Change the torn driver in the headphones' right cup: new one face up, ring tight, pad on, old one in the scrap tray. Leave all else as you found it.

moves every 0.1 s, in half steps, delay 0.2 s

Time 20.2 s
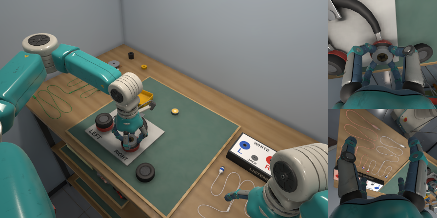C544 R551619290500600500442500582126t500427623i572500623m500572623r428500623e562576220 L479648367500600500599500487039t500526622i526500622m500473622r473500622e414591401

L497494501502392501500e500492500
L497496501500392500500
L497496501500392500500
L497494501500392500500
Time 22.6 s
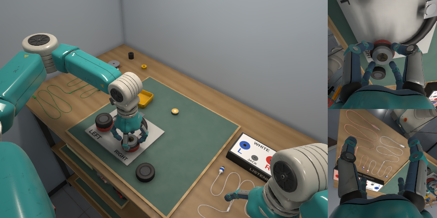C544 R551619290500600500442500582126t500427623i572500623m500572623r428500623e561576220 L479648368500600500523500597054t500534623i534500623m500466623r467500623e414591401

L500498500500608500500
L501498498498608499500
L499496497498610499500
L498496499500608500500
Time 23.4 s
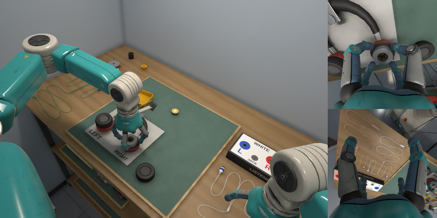C544 R551619290500600500442500582126t500427623i572500623m500572623r428500623e561576220 L479648367500600500595500470054t500534623i534500623m500466623r466500623e414592401

L498498499500608500500
L499496497500608500500
L499496497500610500500
L498498499500610500500
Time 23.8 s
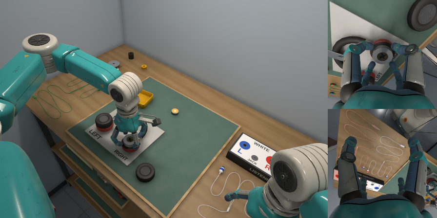C544 R551619290500600500442500582126t500427623i572500623m500572623r428500623e561576220 L479648367500600500543500410054t500534623i534500623m500466623r466500623e414591401

L498498499500608500500
L498498499500608500500e500496500
L498498499500608500500
L498496499500608500500
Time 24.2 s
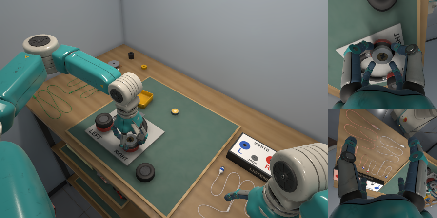C544 R551619291500600500442500582126t500427623i572500623m500572623r428500623e561576220 L479648367500600500463500407054t500534623i534500623m500466623r466500623e414592401

L498496499500610500500
L498498499500610500500
L500498500500608500500
L500496500500600500500
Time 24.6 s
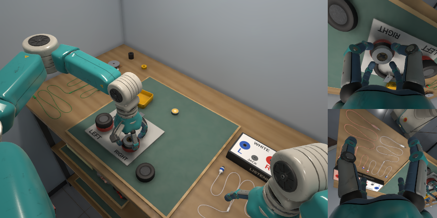C544 R551619290500600500442500582126t500427623i572500623m500572623r428500623e562576220 L479647367500600500411500454054t500534623i534500623m500466623r466500623e414592401

L498496499500562500500
L498498499500522500500
L498498499500504500500
Lt500495500i495500500m500504501r503500501
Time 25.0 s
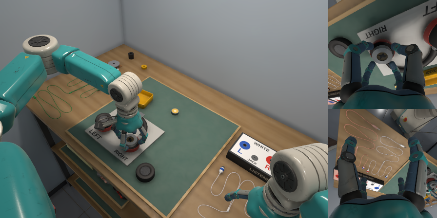C544 R551619290500600500442500582126t500427623i572500623m500572623r428500623e561576220 L479647367500600500404500528054t500534623i534500623m500466623r466500623e414592401

Lt500488500i488500500m500511501r511500501
Li488500500m500512500r511500500
Lt500496499i495500499m500505499r505500499
Lt500490495i485500493m500515493r514500494
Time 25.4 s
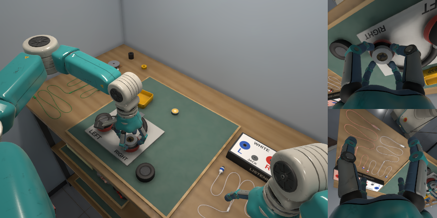C544 R551619290500600500442500582126t500427623i572500623m500572623r428500623e561576220 L479648367500600500405500532046t500529623i530500623m500469624r469500624e414592401

Lt500481490i473500486m500527486r525500487
Lt500478488i469500482m500531482r530500483
Li470500483m500530483r529500484
Lm500530484
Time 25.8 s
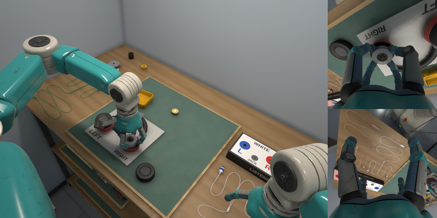C544 R551619291500600500442500582126t500427623i572500623m500572623r428500623e561576220 L479648367500600500405500532040t500526623i527500623m500473623r473500623e414592401

Lr528500485
Lt500479490
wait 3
L500492500
hold
hold
L499492497500454500500e503490499
L499492497500408500500
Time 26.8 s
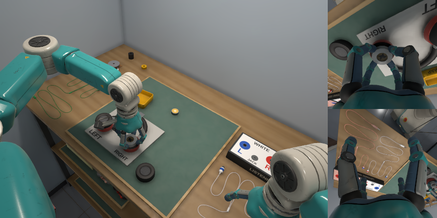C544 R551619291500600500442500582126t500427623i572500623m500572623r428500623e561576220 L479648367500600500405500532039t500526622i526500623m500473623r474500622e414592401

L499492497500394500500
L499492497501392498500
L499492497500392500500
L499492497500392500500
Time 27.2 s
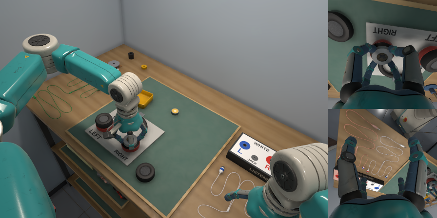C544 R551619291500600500442500582126t500427623i572500623m500572623r428500623e561576220 L479648367500600500405500469039t500526622i526500623m500473623r474500622e414592401

L499494497500390500500
L499492497500390500500e500492500
L499492497500392500500e500490500
L499494497500392500500
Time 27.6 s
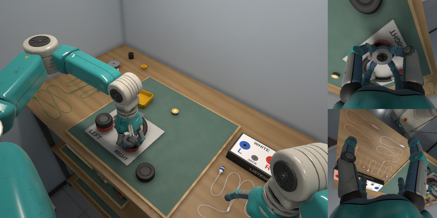C544 R551619291500600500442500582126t500427623i572500623m500572623r428500623e562576220 L479648367500600500459500409039t500526622i526500623m500473623r474500622e414592401

L499492497500390500500
L499492497500390500500
L499492497500392500500
L499492497500392500500
